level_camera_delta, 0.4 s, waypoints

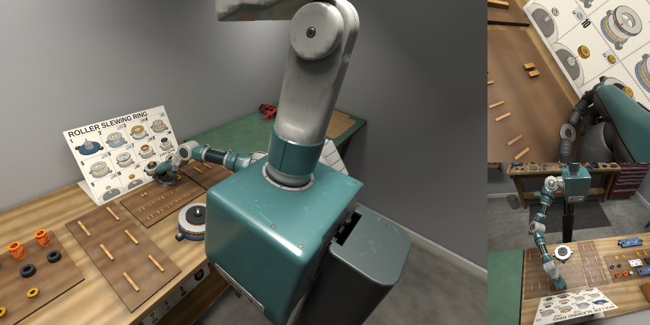R -264 750 856, -1 100 0, -98 -1 18, 11, tips 18 28 107, 18 64 108, 6 43 69, -10 40 62, -21 39 56. Base. Camera 757, 6 57 82, 99 -11 0

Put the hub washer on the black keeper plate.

R501487498500500500489t500504498i501495498m500500496r500501497l500501497 B500500500
